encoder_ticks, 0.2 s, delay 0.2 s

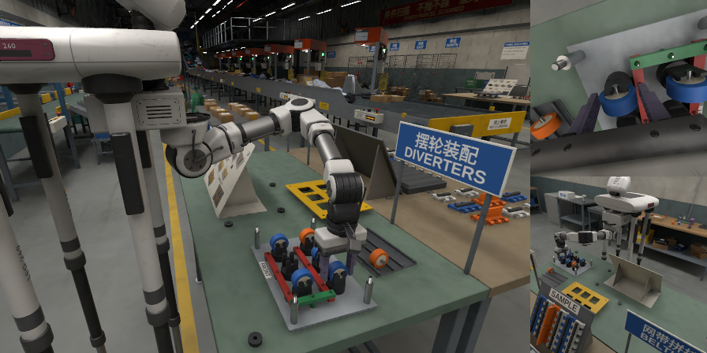R joints -14 104 101 119 83 74 -13, 548 -293 60, 1 1 -100, -100 0 -1, 59. Torso joints 681. Base. Camera 217 -794 534, 27 89 -36, 96 -29 -1
1889,3234,3202,3404,2994,2888,1902,59,681,0,0,2048

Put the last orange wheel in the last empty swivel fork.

1858,3266,3147,3376,2933,2926,1952,59,681,0,0,2048
